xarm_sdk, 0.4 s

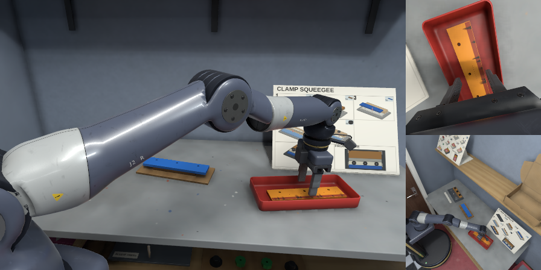R 489 -542 44, 3 1 -100, -98 -17 -3, 59. Base. Camera -174 -291 458, 92 7 -38, 8 -100 1
arm.set_servo_cartesian([489.1, -542.2, 43.5, -178.1, 0.1, -80.1])
arm.set_gripper_position(455)
base.move(0.0, 0.0, 0.0)

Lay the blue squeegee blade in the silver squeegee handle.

arm.set_servo_cartesian([503.1, -491.5, 86.2, -178.3, 0.1, -82.9])
arm.set_gripper_position(555)
base.move(-0.1, -0.1, 0.0)
